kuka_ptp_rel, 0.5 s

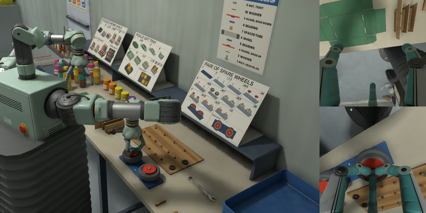R joints 101 65 -125 138 -130 83 -140, 318 -296 55, 0 0 -100, 98 19 0, 10, tips 0 -13 132, 11 7 132, -12 7 133. L joints 108 40 -95 104 -113 114 -64, 478 192 250, 0 0 -100, 0 -100 0, 142, tips 0 82 147, 71 -41 147, -71 -41 147. Torso joints 411. Base. Camera -640 -1026 923, 76 46 -46, 54 -84 4

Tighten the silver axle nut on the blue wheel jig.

R: PTP_REL {A1 -0.83, A2 0.39, A3 1.10, A4 0.01, A5 -0.16, A6 0.67, A7 5.40}
R: GRIP(0.0)
R: SET_thumb({thumb_x 0.0, thumb_y 1.5, thumb_z -1.6})
R: SET_index({index_x -3.4, index_y -2.1, index_z -2.4})
R: SET_middle({middle_x 3.5, middle_y -1.9, middle_z -2.4})
